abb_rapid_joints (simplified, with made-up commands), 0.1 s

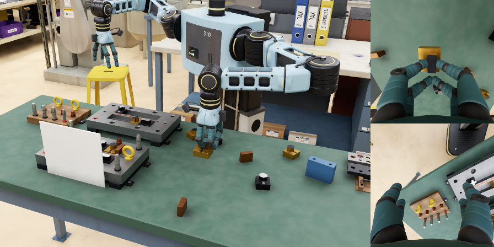R joints 63 112 -56 129 -78 91 111, 303 -420 218, 0 -1 -100, 0 100 -1, 112, tips 19 -66 131, 19 66 131, -19 66 131, -19 -66 131. L joints 82 85 -88 136 -94 87 -103, 328 290 127, -3 0 -100, -90 -44 2, 9, tips 18 12 130, 19 -13 131, -19 -5 127, -19 5 127. Torso joints 741. Base. Camera 1051 1060 717, -56 -70 -44, -78 62 1
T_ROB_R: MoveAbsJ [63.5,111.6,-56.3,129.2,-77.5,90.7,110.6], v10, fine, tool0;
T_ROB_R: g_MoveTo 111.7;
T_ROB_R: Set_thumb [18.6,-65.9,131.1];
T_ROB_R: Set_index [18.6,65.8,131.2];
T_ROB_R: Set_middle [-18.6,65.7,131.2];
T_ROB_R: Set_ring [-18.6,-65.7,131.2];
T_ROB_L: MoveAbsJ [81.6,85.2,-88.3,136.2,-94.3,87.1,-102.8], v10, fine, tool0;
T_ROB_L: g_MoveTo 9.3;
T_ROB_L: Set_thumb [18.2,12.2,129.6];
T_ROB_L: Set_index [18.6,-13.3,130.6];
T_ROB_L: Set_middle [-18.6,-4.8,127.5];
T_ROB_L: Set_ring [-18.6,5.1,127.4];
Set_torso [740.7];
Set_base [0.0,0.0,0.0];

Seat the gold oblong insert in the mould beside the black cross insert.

T_ROB_R: MoveAbsJ [63.5,111.8,-56.5,129.2,-77.4,90.5,110.4], v10, fine, tool0;
T_ROB_R: Set_thumb [18.6,-65.8,131.2];
T_ROB_R: Set_index [18.6,65.7,131.2];
T_ROB_L: MoveAbsJ [83.9,66.3,-90.4,135.1,-93.9,87.4,-84.1], v800, fine, tool0;
T_ROB_L: g_MoveTo 0.0;
T_ROB_L: Set_thumb [18.3,-8.5,118.6];
T_ROB_L: Set_index [18.6,20.3,109.5];
T_ROB_L: Set_middle [-18.6,19.3,111.1];
T_ROB_L: Set_ring [-18.6,-18.9,111.0];
